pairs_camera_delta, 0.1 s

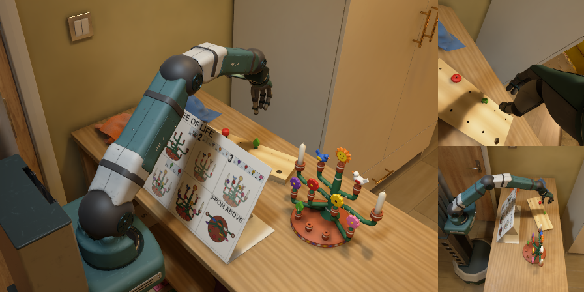R 136 -127 1524, -3 85 53, 51 -44 74, 31, tips 15 24 124, 21 69 125, 4 70 125. Base. Camera 1015, 1 -80 -60

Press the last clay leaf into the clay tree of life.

position x=-4 y=+29 z=+39 rotation rx=-0.2 ry=-1.4 rz=-2.5 grip=+1 thumb thumb_x=+0 thumb_y=+0 thumb_z=+0 index index_x=+0 index_y=+0 index_z=+0 middle middle_x=+0 middle_y=+0 middle_z=+0 | base forward=+0 left=+0 turn_left=+0.0
